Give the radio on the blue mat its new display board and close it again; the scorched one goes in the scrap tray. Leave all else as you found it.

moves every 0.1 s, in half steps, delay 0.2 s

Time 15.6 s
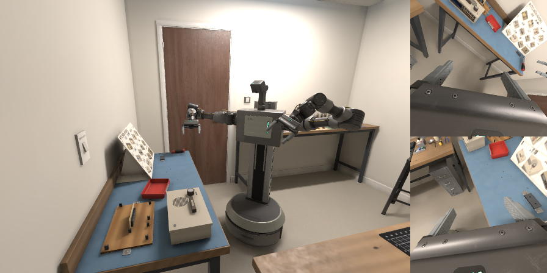C516 R470589579506559420400500493110e467567694 L589568486423562484454464581110e699547499

hold
R500498500 L500498500
R500490500e500492500 L500492500e500492500
R500480500e500480500 L500482500e500482500
R502472500e500470500 L500470500e500470500
R502464500e500462500 L502462500e500462500
R500454500e500456500 L502454500e500454500
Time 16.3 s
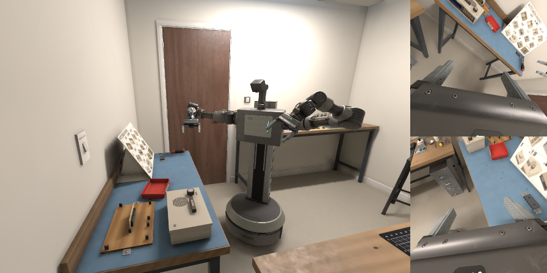C516 R469586579506559420400500493110e467565693 L589565486423562484454464581110e699546499

R500446500e500452498 L500446500e500450500
R500446500e498454498 L500446500e498450500
R500448500e498454498 L500448500e498450500
R500448500e500452500 L500450500e500450500
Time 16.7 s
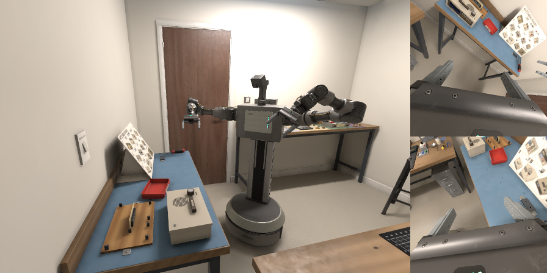C516 R470577579506559420400500493110e467557693 L589556486423562484454464581110e699537499

R500450500e500450500 L500450500e500450500
R500452500e500452502 L500452500e500452500
R500452500e500452500 L500452500e500454500
R502456500e500456500 L500456500e500456500
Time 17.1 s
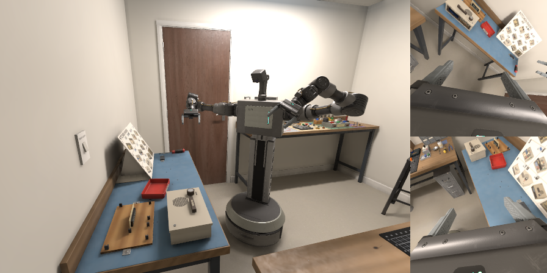C516 R469566579506559420400500493110e467545693 L589545486424562484454464581110e698525499

R500458500e500456502 L500458500e500458500
R500460500e500458502 L500458500e500458500
R500458502e500458500 L502458500e500458500
R500452500e500456500 L502454500e500454500
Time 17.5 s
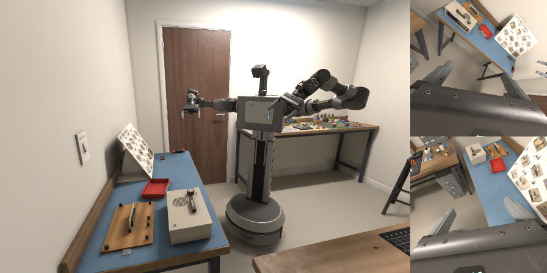C516 R469557579506559420400500493110e467536693 L589536486424562484454464581110e698516499

R500450500e500452500 L500452500e500452500
R500454500e500452500 L500452500e500452500
R502454500e500452500 L500454500e500454500
R500452500e500454500 L500454500e500454500
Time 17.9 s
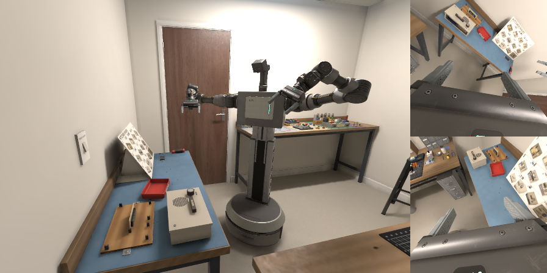C516 R469548579506559420400500493110e467527693 L589527486423562484454464581110e698507499

R500454500e500456500 L500454500e500454500
R500454500e500456500 L500454500e500454500
R500456500e500454500 L500456502e500456500
R500458500e500454502 L500456500e500456500
